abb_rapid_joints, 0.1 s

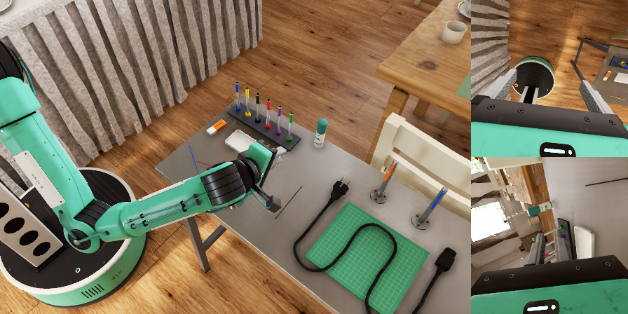R joints -10 35 60 97 73 -74 51, 429 -741 115, 89 1 -47, -47 4 -88, 17. L joints 101 -5 -66 65 91 -115 72, 582 -115 391, 0 0 -100, 0 -100 0, 110. Torso joints 596. Camera -11 -1045 821, 42 43 -80, 66 -75 -5
T_ROB_R: MoveAbsJ [-9.6,35.1,60.3,97.2,72.9,-74.0,50.8], vmax, fine, tool0;
T_ROB_R: g_MoveTo 16.7;
T_ROB_L: MoveAbsJ [101.4,-4.6,-66.2,65.0,91.1,-115.3,72.4], vmax, fine, tool0;
T_ROB_L: g_MoveTo 110.0;
Set_torso [596.0];

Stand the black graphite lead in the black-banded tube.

T_ROB_R: MoveAbsJ [-9.6,34.6,61.6,96.7,71.8,-75.3,59.4], vmax, fine, tool0;
